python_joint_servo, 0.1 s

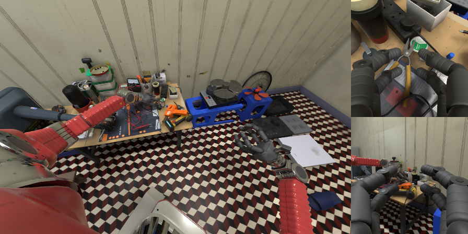R joints 46 10 -9 74 120 -77 -7, 633 -53 525, 14 94 30, 99 -16 3, 36, tips 18 -26 147, 18 26 147, -18 26 147, -18 -27 147. L joints 32 50 -6 86 -121 36 -102, 689 501 388, 76 -11 -64, -14 -99 0, 26, tips 18 21 147, 18 -21 147, -18 -20 146, -18 20 146. Torso joints 55. Camera 249 42 956, 53 35 -77, 55 -84 0
right.servo_j([0.799, 0.174, -0.149, 1.283, 2.100, -1.345, -0.124])
right.gripper.move(0.036)
right.move_thumb(0.018, -0.026, 0.147)
right.move_index(0.018, 0.026, 0.147)
right.move_middle(-0.018, 0.026, 0.147)
right.move_ring(-0.018, -0.027, 0.147)
left.servo_j([0.553, 0.865, -0.107, 1.503, -2.110, 0.631, -1.786])
left.gripper.move(0.026)
left.move_thumb(0.018, 0.021, 0.147)
left.move_index(0.018, -0.021, 0.147)
left.move_middle(-0.018, -0.020, 0.146)
left.move_ring(-0.018, 0.020, 0.146)
torso.move(0.055)

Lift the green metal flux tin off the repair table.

right.gripper.move(0.037)
left.servo_j([0.553, 0.859, -0.112, 1.493, -2.110, 0.622, -1.793])
left.move_thumb(0.018, 0.020, 0.147)
left.move_middle(-0.018, -0.021, 0.146)
left.move_ring(-0.018, 0.021, 0.146)
